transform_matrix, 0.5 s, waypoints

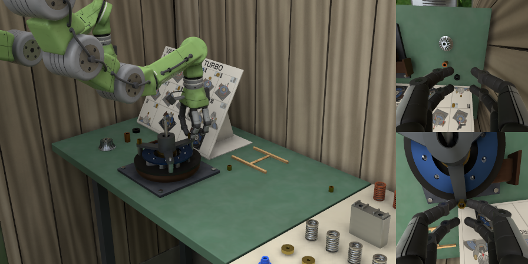R 578 -54 101, 0 0 -100, 12 99 0, 17, tips 19 -16 146, 18 16 146, -18 12 144, -18 -12 144. L 479 297 186, 0 0 -100, -2 100 0, 29, tips 19 23 147, 18 -22 147, -18 -23 146, -18 23 147. Base. Camera -370 -1286 773, 56 72 -40, 78 -62 -3
right matrix: -0.993 0.117 -0.003 0.578 0.117 0.993 0.001 -0.054 0.003 0.001 -1.000 0.101; gripper: 0.017; thumb: 0.019 -0.016 0.146; index: 0.018 0.016 0.146; middle: -0.018 0.012 0.144; ring: -0.018 -0.012 0.144
left matrix: -1.000 -0.017 0.001 0.479 -0.017 1.000 0.000 0.297 -0.001 0.000 -1.000 0.186; gripper: 0.029; thumb: 0.019 0.023 0.147; index: 0.018 -0.022 0.147; middle: -0.018 -0.023 0.146; ring: -0.018 0.023 0.147
base: 0.000 0.000 0.000

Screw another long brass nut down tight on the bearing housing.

right matrix: -0.475 -0.880 0.000 0.569 -0.880 0.475 -0.001 -0.036 0.001 0.000 -1.000 0.102; gripper: 0.019; thumb: 0.019 -0.017 0.147; middle: -0.018 0.018 0.146; ring: -0.018 -0.018 0.146
left matrix: -1.000 -0.020 0.001 0.480 -0.020 1.000 -0.003 0.296 -0.001 -0.003 -1.000 0.186; index: 0.018 -0.023 0.147; ring: -0.018 0.023 0.146
